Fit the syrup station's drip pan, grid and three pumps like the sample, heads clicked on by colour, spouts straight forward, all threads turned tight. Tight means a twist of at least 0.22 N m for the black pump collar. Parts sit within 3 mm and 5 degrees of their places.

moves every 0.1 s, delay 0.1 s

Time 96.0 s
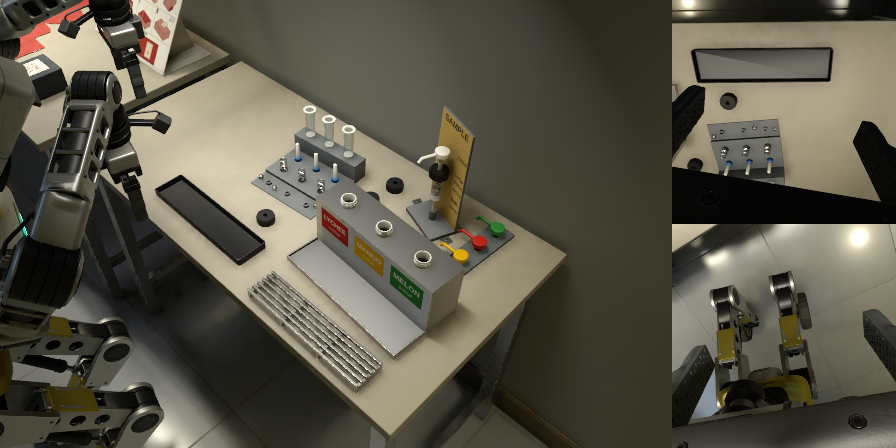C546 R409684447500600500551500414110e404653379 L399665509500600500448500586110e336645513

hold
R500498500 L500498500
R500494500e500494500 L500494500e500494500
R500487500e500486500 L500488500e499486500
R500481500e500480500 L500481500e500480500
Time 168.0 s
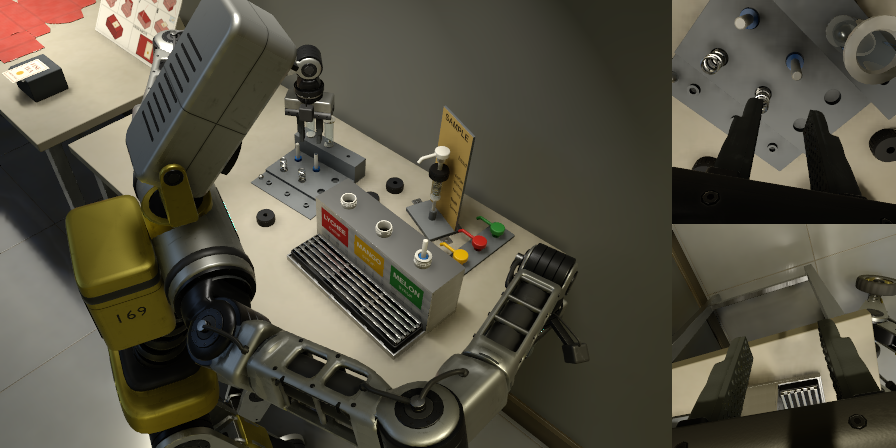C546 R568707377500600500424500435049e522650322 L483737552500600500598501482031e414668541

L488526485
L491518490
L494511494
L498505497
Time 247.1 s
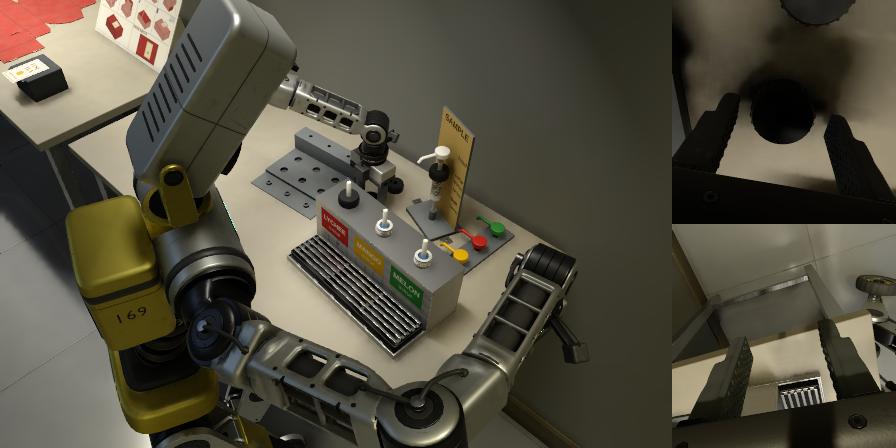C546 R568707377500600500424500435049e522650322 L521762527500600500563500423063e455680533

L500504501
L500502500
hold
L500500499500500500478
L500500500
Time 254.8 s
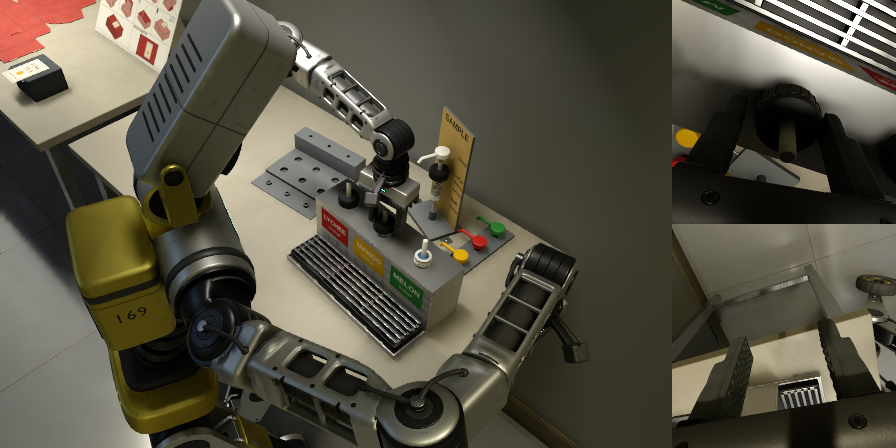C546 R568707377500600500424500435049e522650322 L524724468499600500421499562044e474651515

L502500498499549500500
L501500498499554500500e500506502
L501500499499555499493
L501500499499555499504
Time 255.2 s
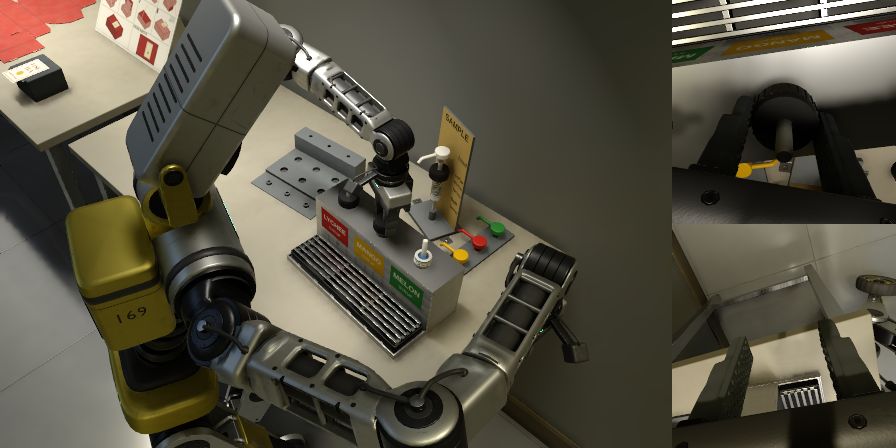C546 R568707377500600500424500435049e522650322 L525724468499600500477500597044e474653516

L501500499499554500500e500506502
L501500499499553500500
L501500500499553500500
L501500500499553500500e500505502
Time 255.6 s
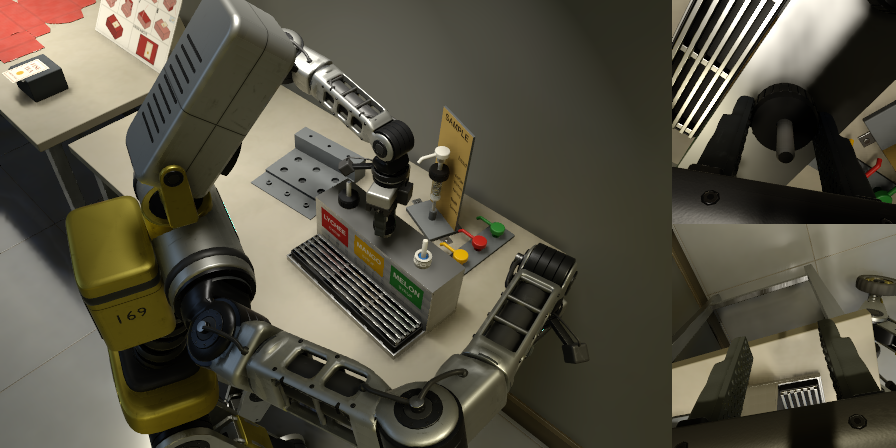C546 R568707377500600500424500435049e522650322 L524724468499600501552500585044e474655517

L501500500499553500500
L502500500499553500500
L502500500499554501500e500505501
L502500501500554501500
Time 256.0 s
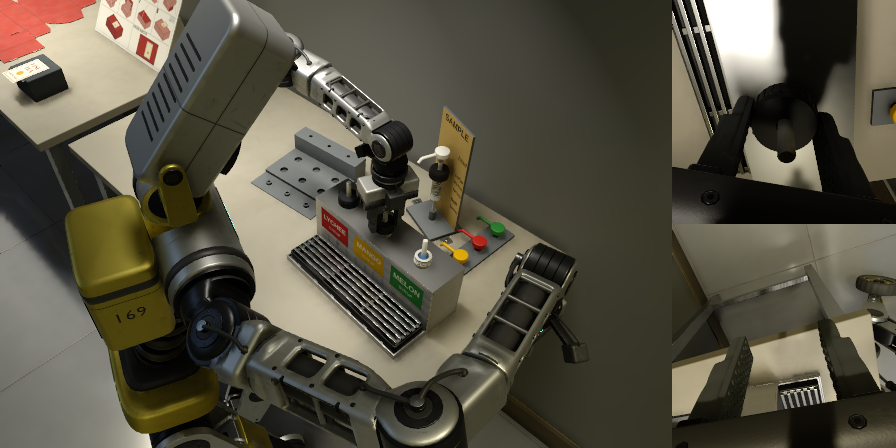C546 R568707377500600500424500435049e522650322 L524724468500600501597500525044e474658517

L502500501500553500500
L503500501500553500500e500504501
L503500501500553500500
L503500501500553500500
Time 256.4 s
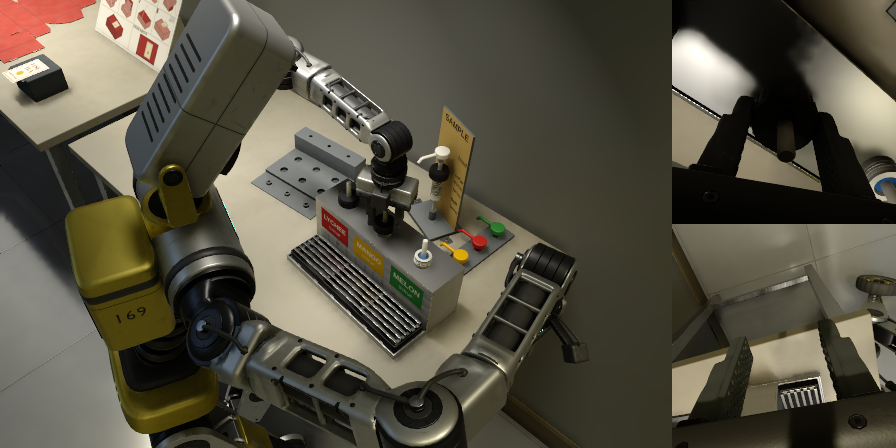C546 R568707377500600500424500435049e522650322 L524724468500600500586500450044e474660518

L503500501500553500500e501501499
L504500501500553500500
L504500500500553499500
L504500500500553499500
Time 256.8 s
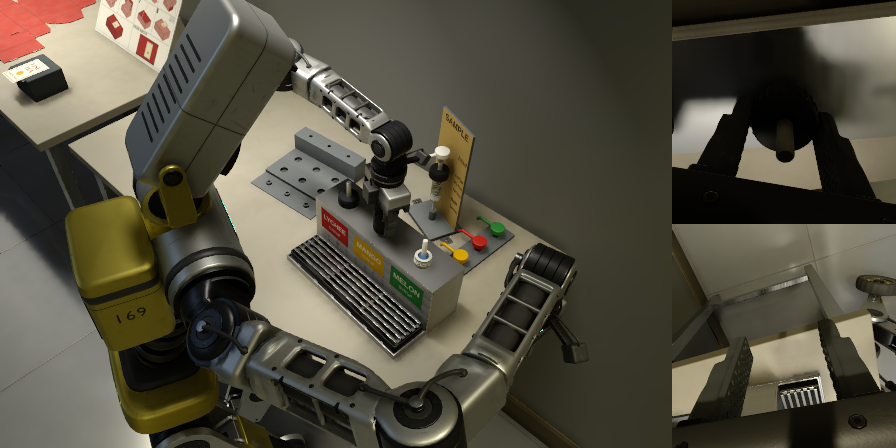C546 R568707377500600500424500435049e522650322 L524725468499600500527500404044e474661518

L504500500500553499500e501501499
L504500499500550499500
L504500499500532499500
hold
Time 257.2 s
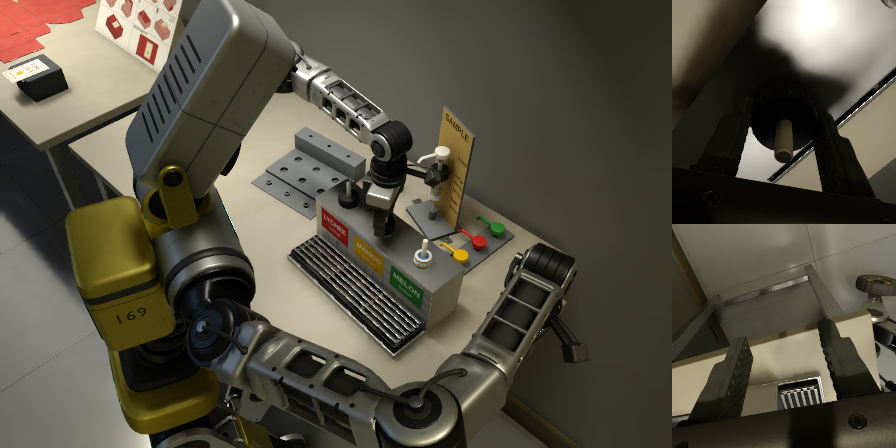C546 R568707377500600500424500435049e522650322 L524725468499600501457500410044e474662518

hold
hold
L504500499500479499510
L504500499500458499500
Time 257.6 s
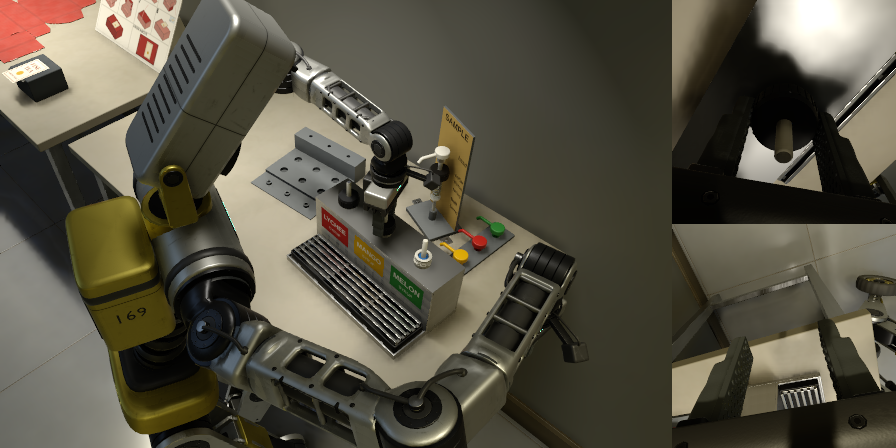C546 R568707377500600500424500435049e522650322 L524725468499600501456500410044e474663519

L503500499500448499500e501497499
L500500500500447499500
L499500500500447500500e500494499
L499501500500447500500
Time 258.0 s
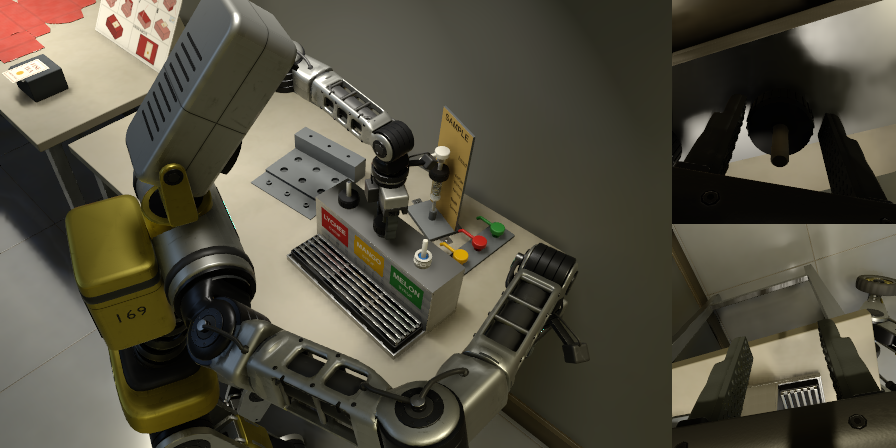C546 R568707377500600500424500435049e522650322 L525724468500600500528500404054e474662518

L501500500500447500500
L500500500500447500500e500496499
L500500500500447500500
L500499500500447500500
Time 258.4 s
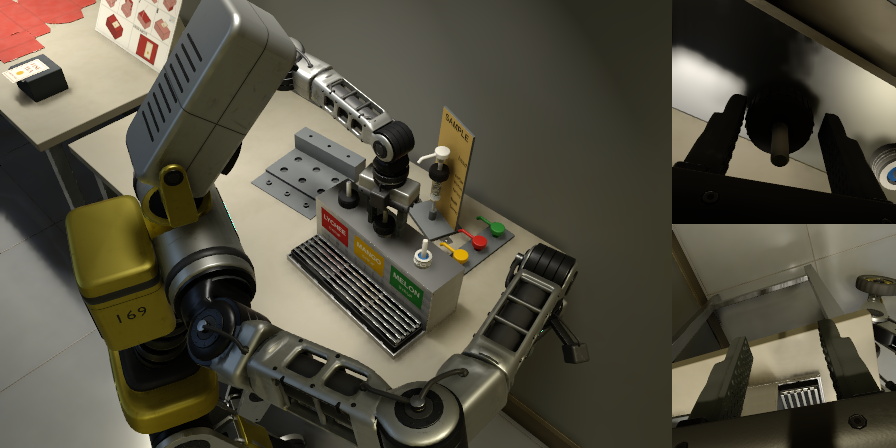C546 R568707377500600500424500435049e522650322 L525725468500600500587500451054e474660518

L500500500500447500500e500495499
L500500500500447500500
L500500500500448500500
L500500500500448500500e500496499
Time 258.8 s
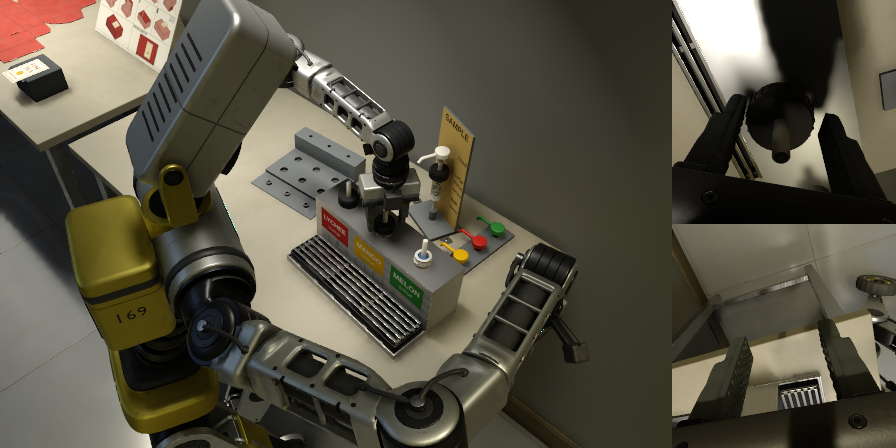C546 R568707377500600500424500435049e522650322 L525725468500600500596500526054e474658517

L500500500500447500500
L500500500500447500500e500494498
L500500500500447500500
L500500500500447500500
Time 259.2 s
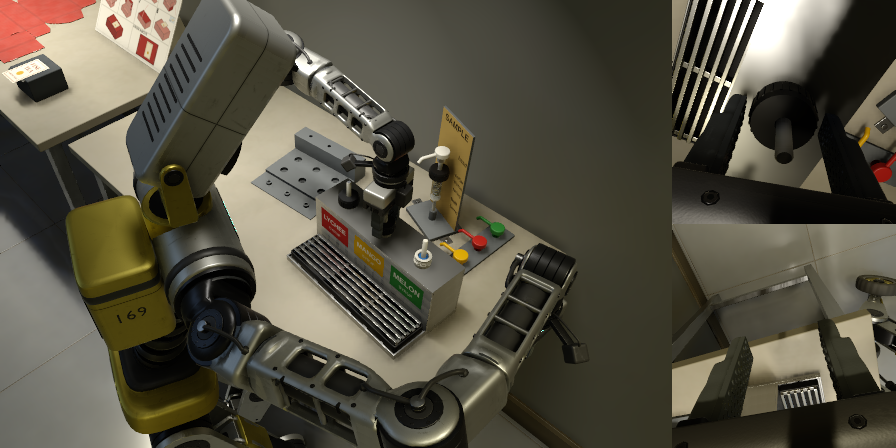C546 R568708377500600500424500435049e522650322 L525725468500600500551500586054e474657517

L499500500500447500500e500493498
L500500500500447500500
L500499500500448500500
L500500500500448500500e499494499
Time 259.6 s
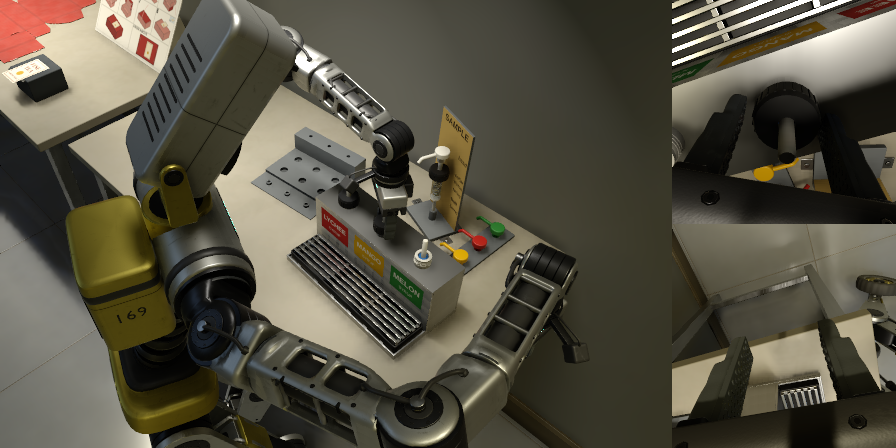C546 R568707377500600500424500435049e522650322 L525725468500600500476500597054e474654516

L500500500500447500500
L500500500500454500485
L500500500500490500500e500498499
L500500500500529500500
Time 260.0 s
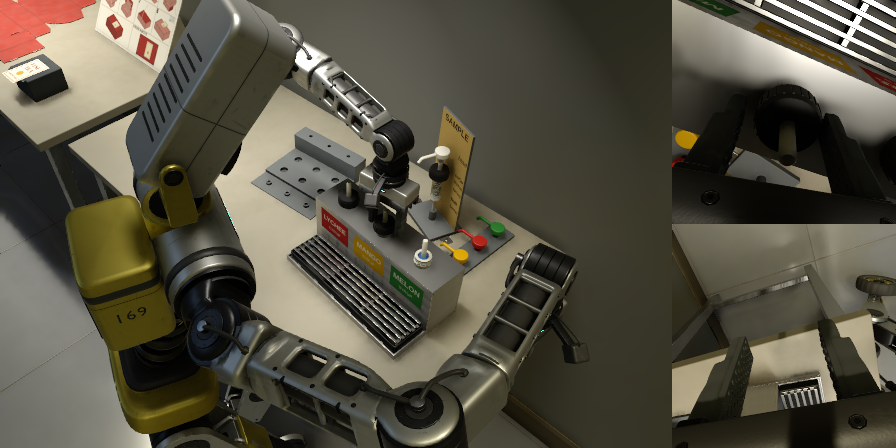C546 R568707377500600500424500435049e522650322 L524725468499600500421499562043e474652516

L502500498499549500500
L501500498499554500500e500506502
L501500499499555499495
L501500499499554499500
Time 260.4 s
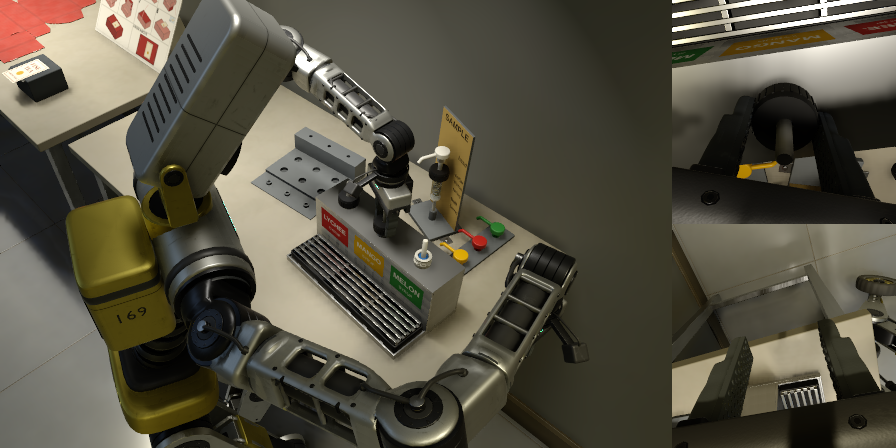C546 R568707377500600500424500435049e522650322 L525725468499600500477499597043e474654516

L501500499499554500500e500505502
L501500499499554500500
L501500500499553500500
L501500500499553500500e500504501
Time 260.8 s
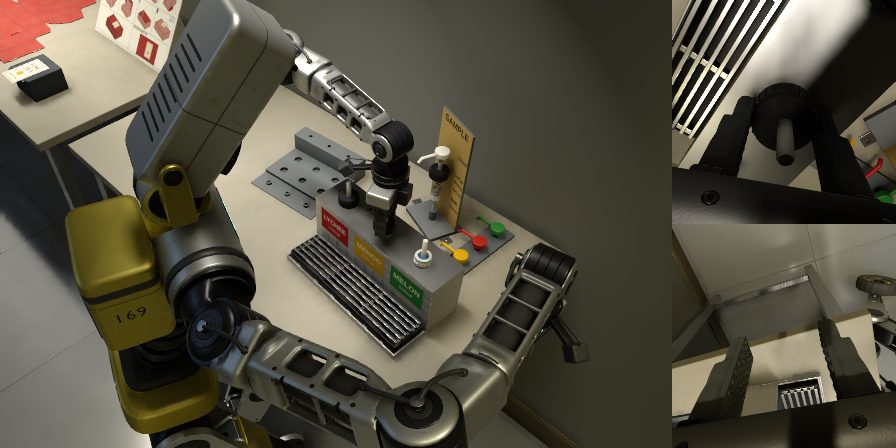C546 R568707377500600500424500435049e522650322 L525725468500600500552500585043e474656517

L501500500500553501500
L501500500500553501500
L502500501500553500500
L502500501500553500500e500504501
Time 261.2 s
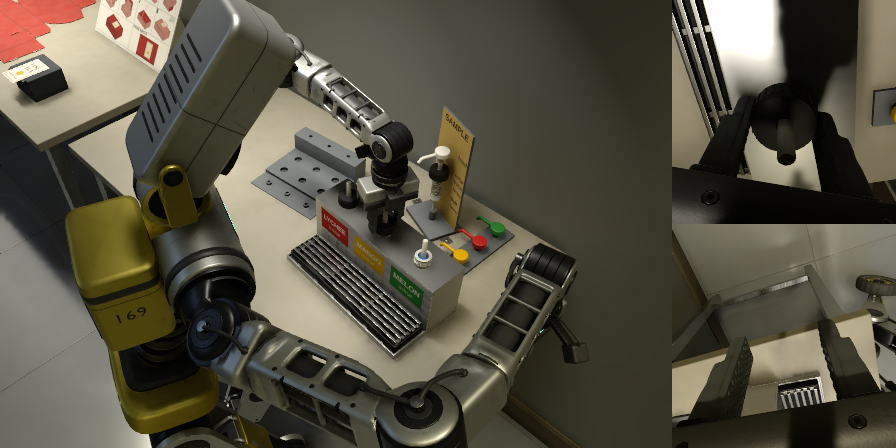C546 R568707377500600500424500435049e522650322 L524725468500600500597500525043e474658517

L502500501500553500500
L503500501500553500500
L503500501500553500500e501504500
L503500501500553500500
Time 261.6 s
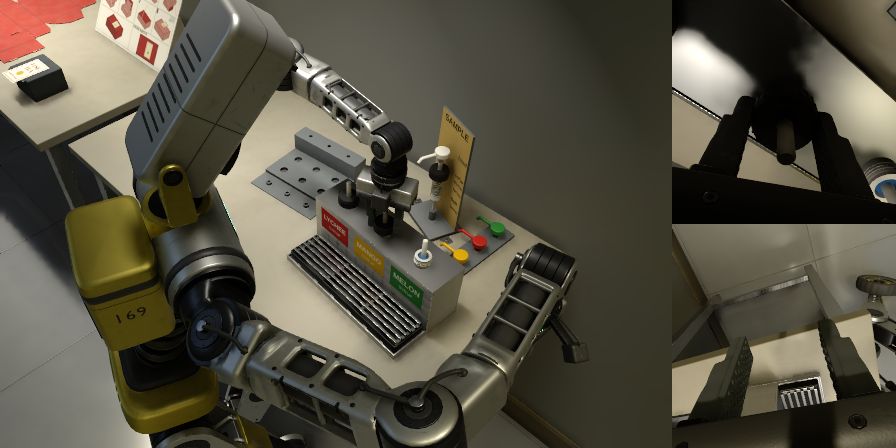C546 R568707377500600500424500435049e522650322 L524725468500600500587500450043e474660518

L504500501500553500500e500501500
L504500501500553499500e500501500
L504500500500553499500e500501500
L504500500500554499500e500502500
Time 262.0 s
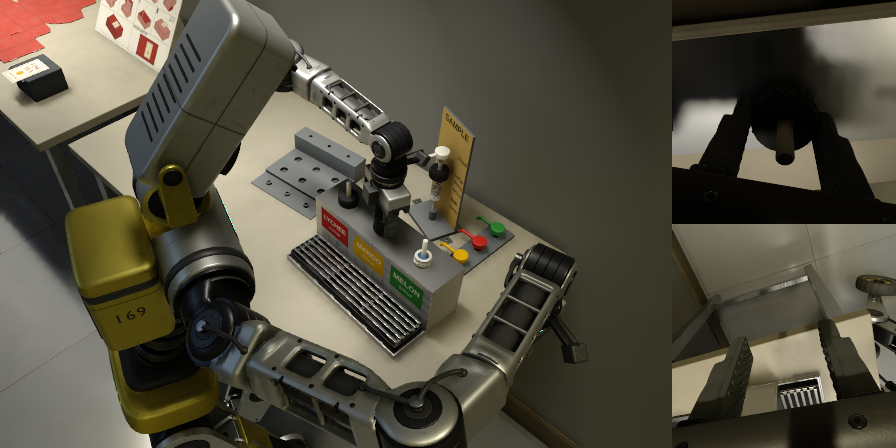C546 R568707377500600500424500435049e522650322 L524725468499600500527501404043e474661518

L504500500500554499500e500505501
L504500499499546499511e500505501
L504500499499510499500
L501501500500471500500
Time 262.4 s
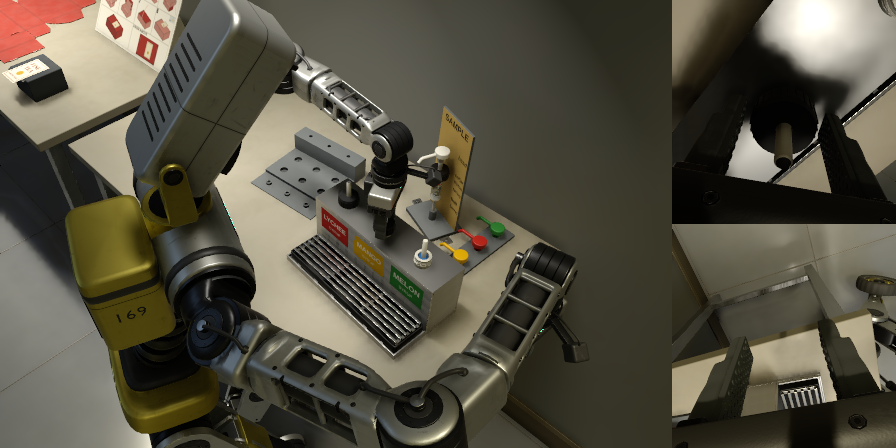C546 R568707377500600500424500435049e522650322 L525725468500600500462500408054e474663518

L500500500500451500500e500495499
L500500500500447500500
L500500500500447500500
L500500500500447500500
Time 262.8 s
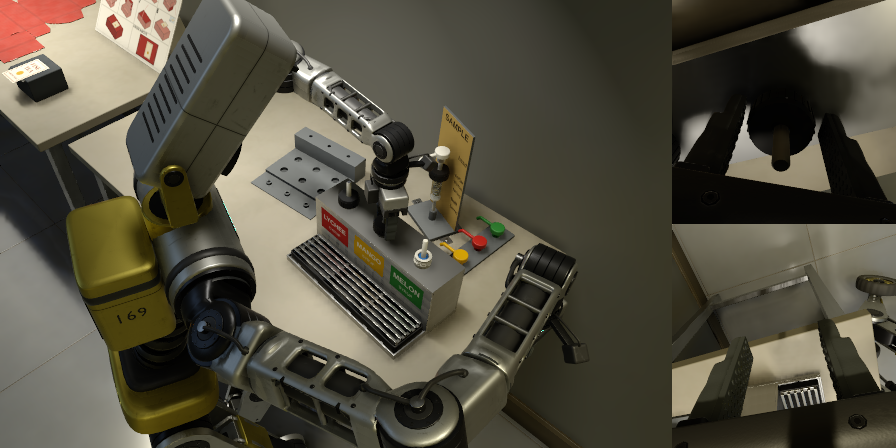C546 R568707377500600500424500435049e522650322 L525725468500600500529500404054e474662518

L500500500500448500500e500495499
L500500500501448500500
L500499500501447500500
L499500500500447500500e500495499
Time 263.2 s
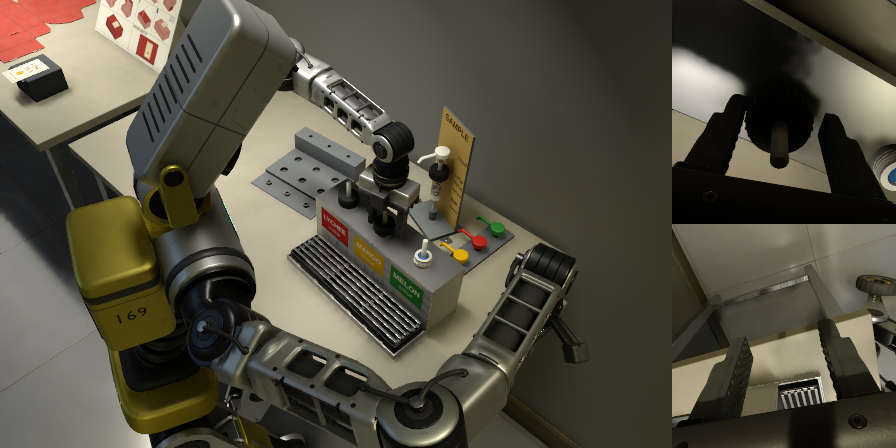C546 R568707377500600500424500435049e522650322 L525725468500600501587500451054e474660518

L500500500500447500500
L500500500500447500500
L500500500500447500500
L500500500500447500500e499495500
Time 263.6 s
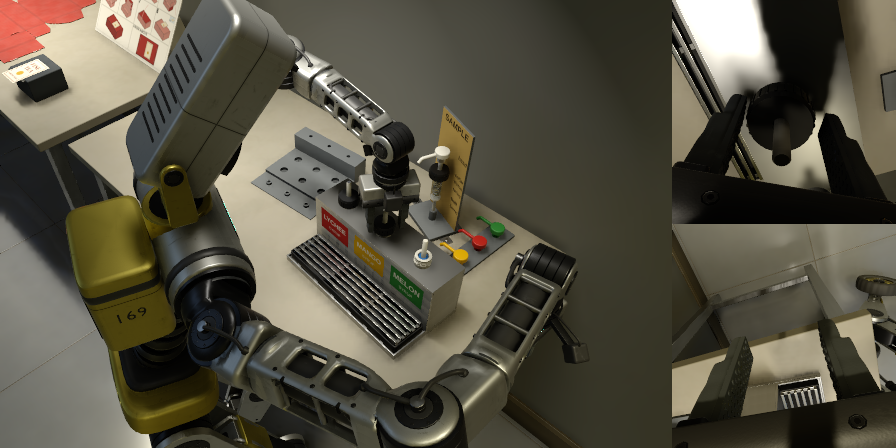C546 R568707377500600500424500435049e522650322 L525725468500600500596500526054e474659517

L500500500500447500500
L500500500500448500500e500493498
L500500500500448500500
L500500500500447500500
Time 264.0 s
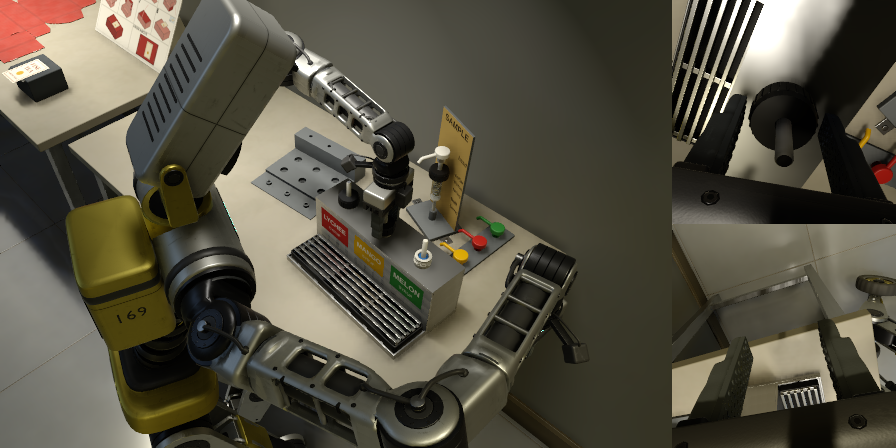C546 R568708377500600500424500435049e522650322 L525725468500600500551500586054e474657517

L500500500500447500500e500496499
L500500500500447500500
L500500500500447500500e499491498
L500500500500447500500
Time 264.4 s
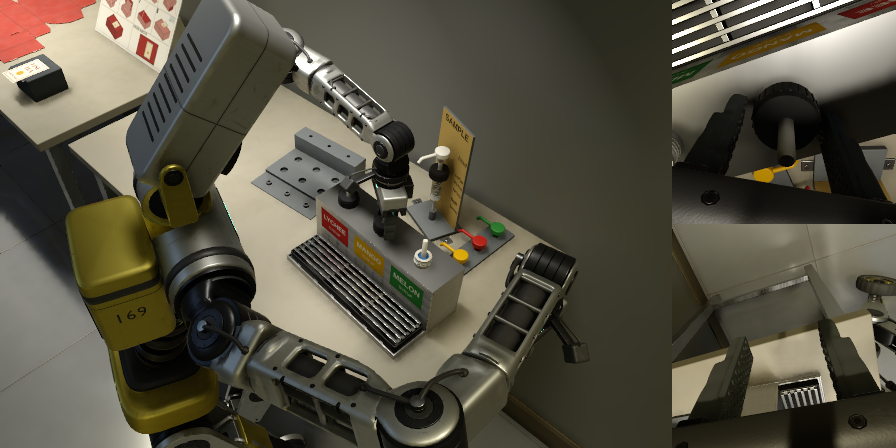C546 R568707377500600500424500435049e522650322 L525725468499600500476500597054e474655517

L500500500500447500500
L500500500500451500500
L500500500500469500500
L500500500500488500500
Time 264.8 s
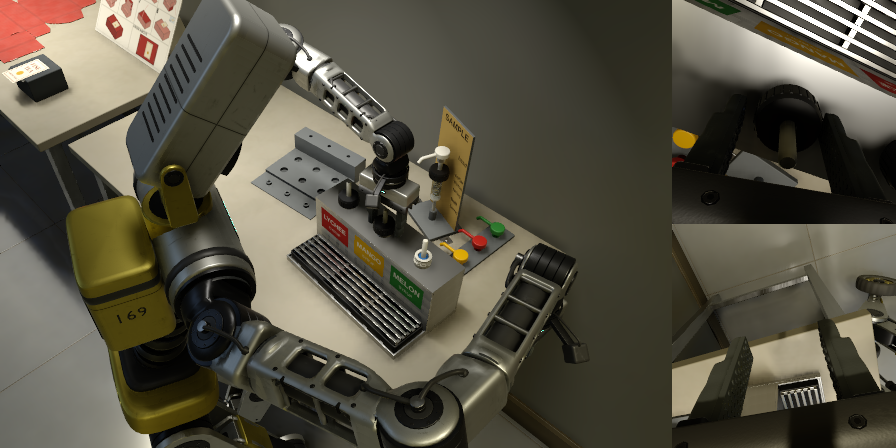C546 R568707377500600500424500435049e522650322 L525725468500600499418500557054e474653516

hold
hold
L500500500500522500485e500500500
L500500500500543500500
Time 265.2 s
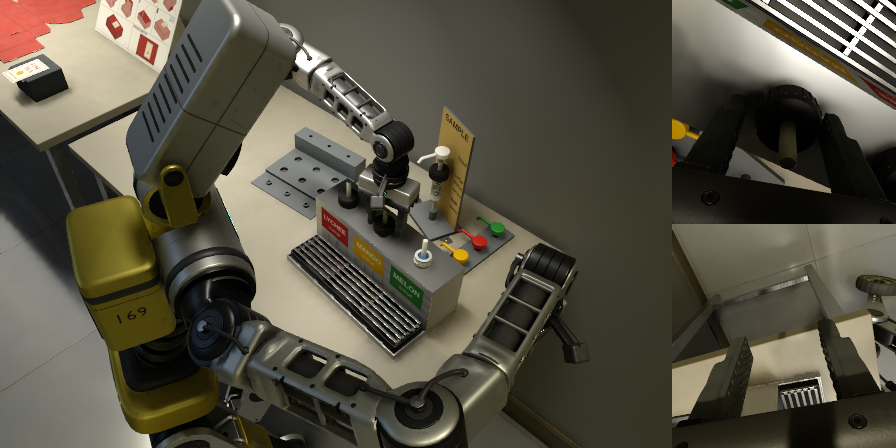C546 R568707377500600500424500435049e522650322 L525725468500600499417500556054e474652516

L501500499500552499500
L502500499499553499500e500505502
L502500499499554499500
L502500499499554500494
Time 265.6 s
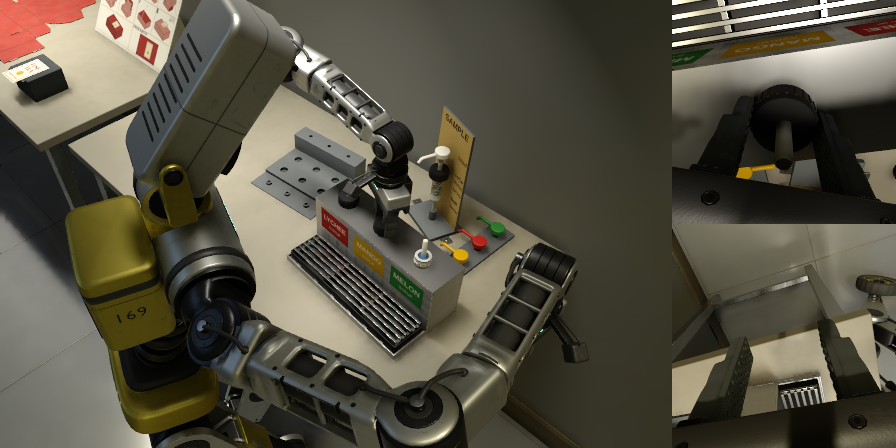C546 R568707377500600500424500435049e522650322 L524725468499600500477500597044e474654516

L502500499499553500500
L502500499499553499500e500504501
L502500499499553499500
L502500499499554500500
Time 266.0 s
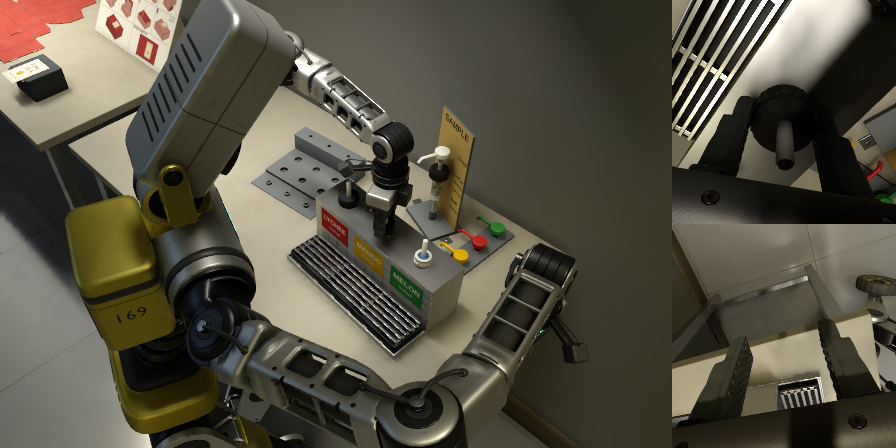C546 R568707377500600500424500435049e522650322 L524725468499600501552500585044e474657517

L502500500499554500500e500504501
L502500500499553500500
L502500500499553500500
L502500500499553500500e500504501
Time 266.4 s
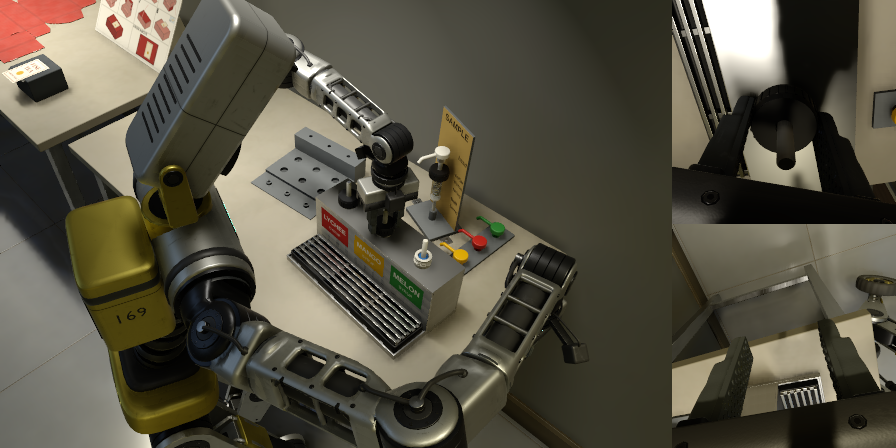C546 R568707377500600500424500435049e522650322 L524725468500600501597500525044e474658517

L502500500499553500500
L503500500500554500500
L503500500500554500500e501504500
L503500500500553500500
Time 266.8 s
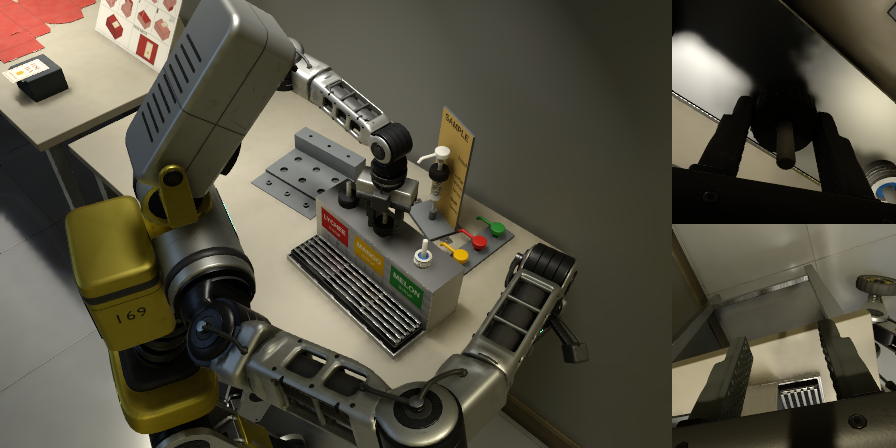C546 R568707377500600500424500435049e522650322 L524726468500600501586500450044e474661518

L503500500500553500500
L503500500500553500500e501502499
L503500500500553500500
L503500500500554499500
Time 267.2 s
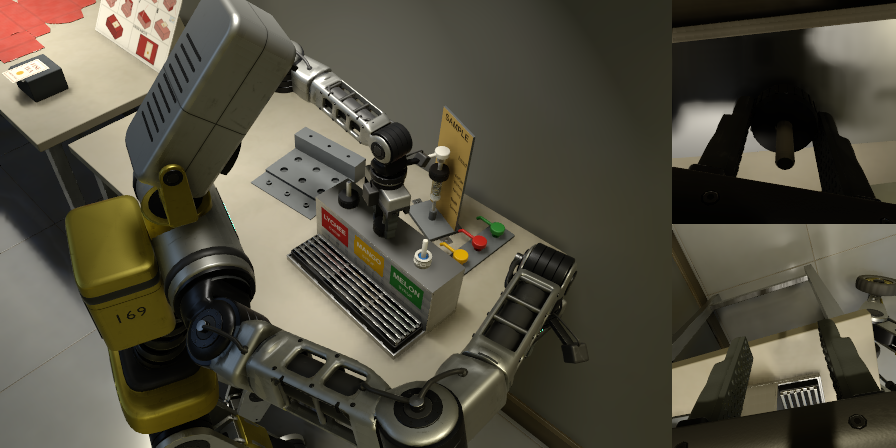C546 R568707377500600500424500435049e522650322 L524726468500600500527500404044e474662518

L503500499500554499500e501501499
L503500499500546499510
L503500499500509499500
L502501500500470500500
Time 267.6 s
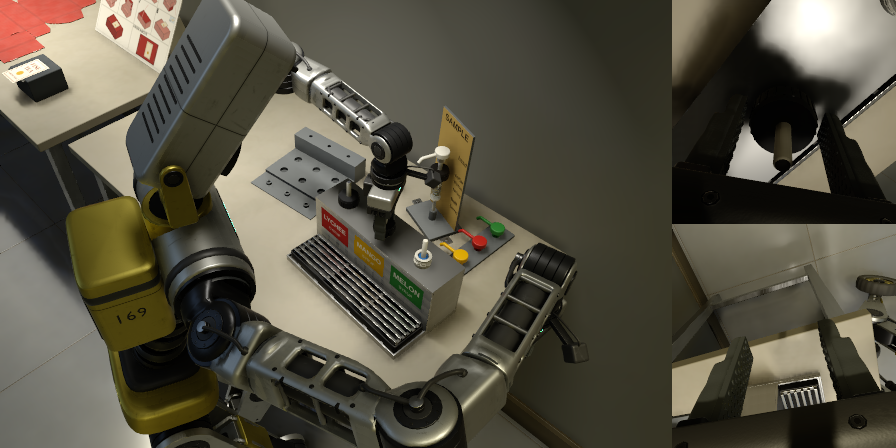C546 R568707377500600500424500435049e522650322 L525726468500600500462500408054e474663519

L500500500500449500500e501498499
L500500500500445500500
L500500500500445500500e500495499
L500501500500445500500
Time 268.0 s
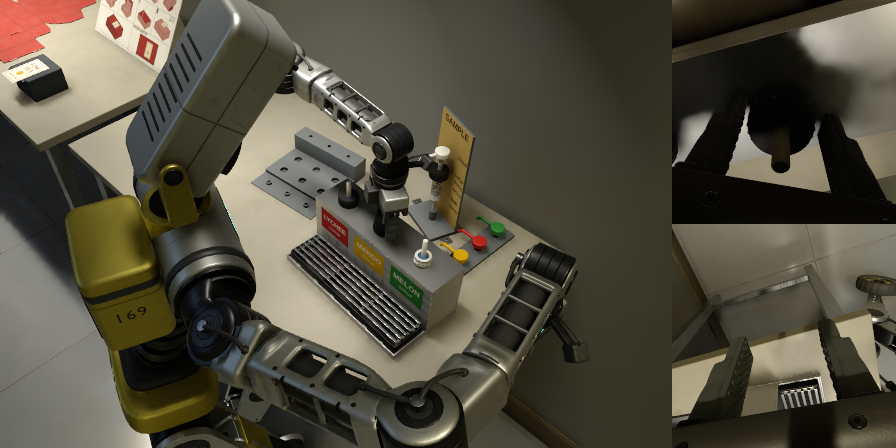C546 R568707377500600500424500435049e522650322 L525726468500600500532500405054e474662518

L500499500500445500500
L500499500500445500500e500495499
L500500500500445500500
L500500500500445500500
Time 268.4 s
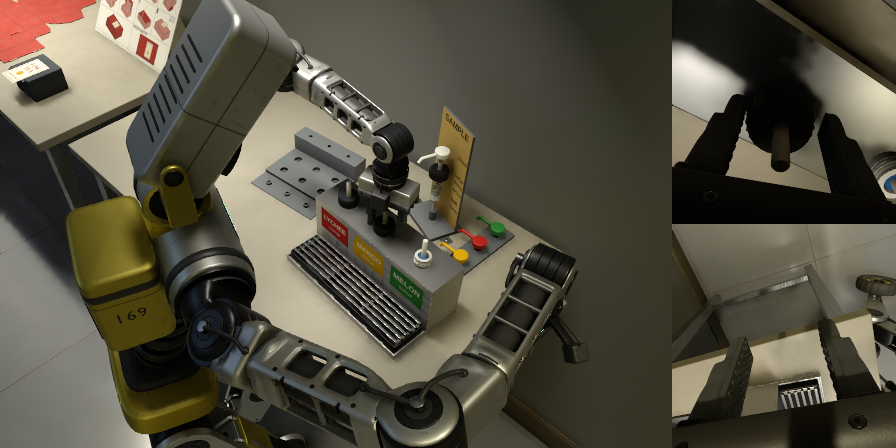C546 R568707377500600500424500435049e522650322 L525726468500600500590500457054e474661518

L500500500500445500500e500495499
L500500500500445500500
L500500500500445500500
L500500500500445500500e501496498
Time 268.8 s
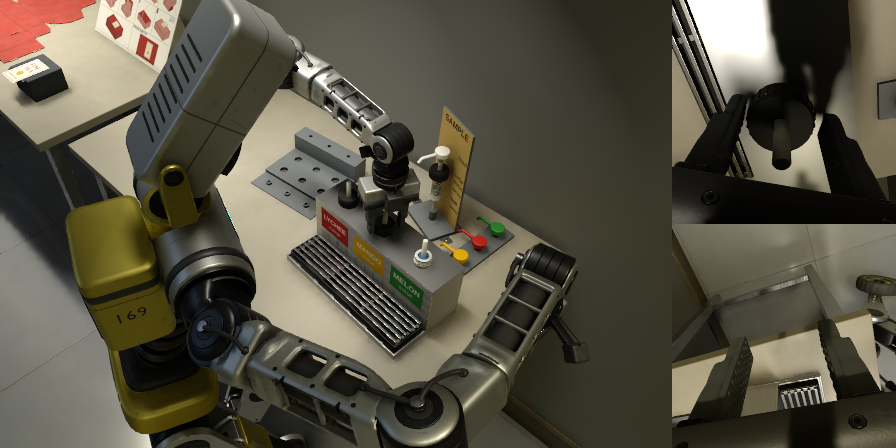C546 R568707377500600500424500435049e522650322 L525726468500600500594500535054e474659518

L500500500500445500500
L500500499500445500500e500493498
L500500500500445500500
L500499500500445500500
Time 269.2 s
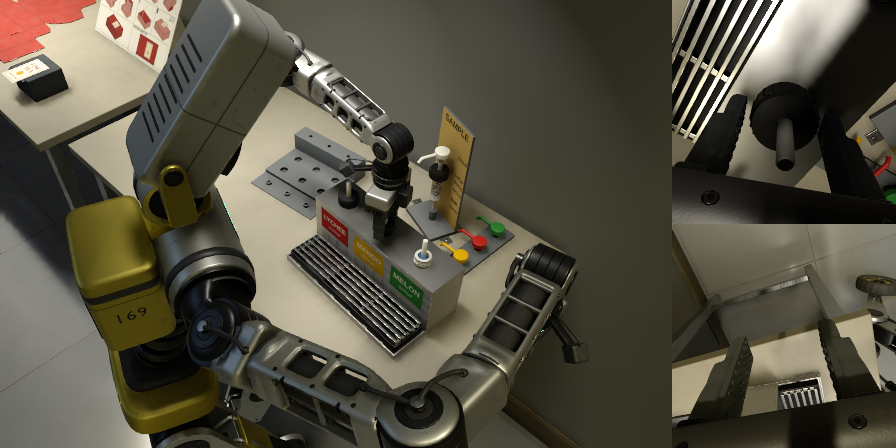C546 R568708377500600500424500435049e522650322 L525726468500600500539500592054e474657517

L500500500500445500500e500495499
L500501500500445500500
L500500500500445500500e500493498
L500500500500445500500
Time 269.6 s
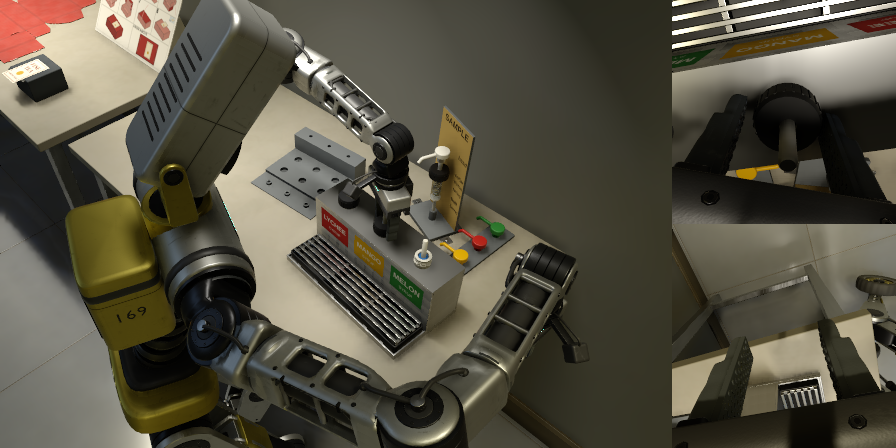C546 R568707377500600500424500435049e522650322 L525726468500600500461500592054e474655516

L500500500500445500500e499492498
L500500500500445500500
L500499500500445500500
L500500500500445500500e500493497
